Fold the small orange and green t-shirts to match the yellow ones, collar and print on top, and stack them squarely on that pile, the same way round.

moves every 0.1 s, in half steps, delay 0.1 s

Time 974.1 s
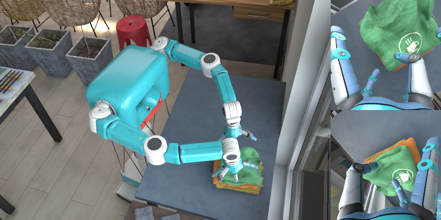C548 R538805423514599508495492600056t500465624i595500610m500534624r404500608e458754425 L545804464508599488502488401056t500536624i596500608m500467623r410500614e525748541

R475460477t500473499m500529499 L488460528499500496500t500527500m500471500
R471464478500502498500t500480499m500522499 L485466533t500520499m500478499
R465470479 L479472535500500498500t500511499m500487499
R460474477500500500500 L475474538t500505499
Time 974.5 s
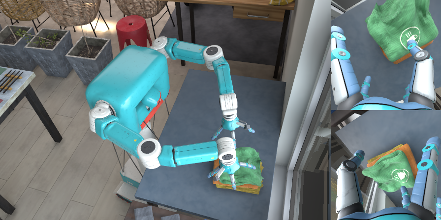C548 R533797418515599508495493600123t500431623i595500610m500568624r404500608e453750418 L543797470510599488502487401123t500569624i596500608m500432624r410500614e529742548

R457476480 L470476541t500501500
R453478481 L464478542500500500500
R449482483 L460480544
R448484487e451488467 L458482544500500498500
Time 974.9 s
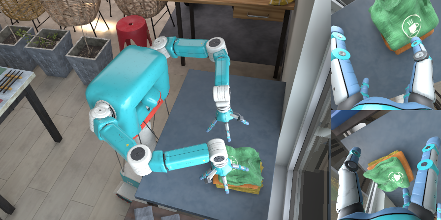C548 R524793414515599508495493600126t500427623i595500610m500573623r404500608e444748410 L537792478511599487502487401126t500573623i596500608m500427623r410500614e533737557

R450484493 L460486544
R453486495 L460488544
R453488497 L462488542
R454488501 L461488540
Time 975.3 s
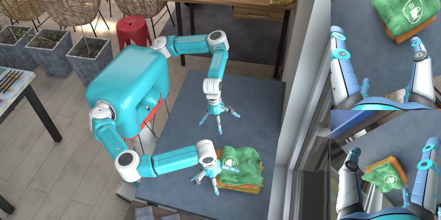C548 R513790411515599508495493600126t500427623i595500610m500573623r404500608e434746404 L528790487513598487502486401126t500572623i596500608m500427623r410500614e536733565

R454488503 L459490540
R454490503 L459490540
R454492505 L461492538
R456492506 L463494536
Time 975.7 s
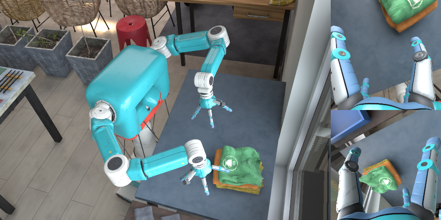C548 R503788412515599508495493600126t500427623i595500610m500573623r404500608e424745399 L520788496513598487502486401126t500572623i596500608m500427623r410500614e537731570

R463494507 L466494531
R469496507 L471494526
R477496505 L479496519
R482496505 L486498514
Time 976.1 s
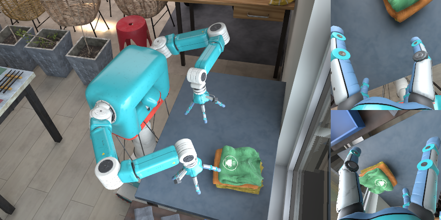C548 R495788413515599508495493600126t500427623i595500610m500573623r404500608e417745397 L513787502513598486502486401126t500572623i596500608m500427623r410500614e537729574

hold
R496498503 L496498503
hold
hold
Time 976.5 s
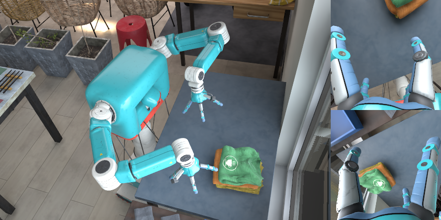C548 R493788413515599508495492600126t500427623i595500610m500573623r404500608e415745396 L511787504513598487502486401126t500572623i596500608m500427623r410500614e537729575

hold
hold
hold
hold
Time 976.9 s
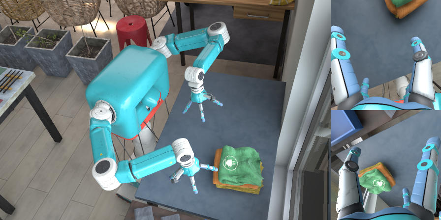C548 R493788413515599508495492600126t500427623i595500610m500573623r404500608e415745396 L511787504512598487502486401126t500572623i596500608m500427623r410500614e537729575

hold
hold
hold
hold
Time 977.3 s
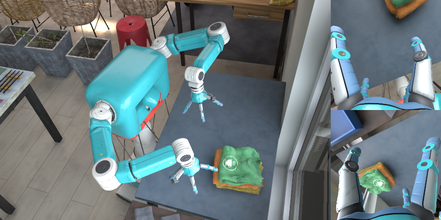C548 R493788413515599508495492600126t500427623i595500610m500573623r404500608e415745396 L511787504512598487502486401126t500572623i596500608m500427623r410500614e537729575

done
